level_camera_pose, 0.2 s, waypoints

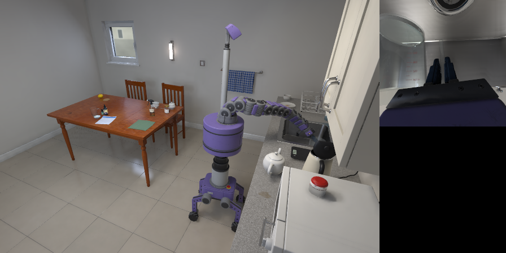R 1104 987 1622, 65 69 -33, 35 11 93, 14. Base. Camera 1078, -1 45 89, 100 2 0
R776747656565569467535511593014 B500500500

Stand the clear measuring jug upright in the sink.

R776750656565568467535512593000
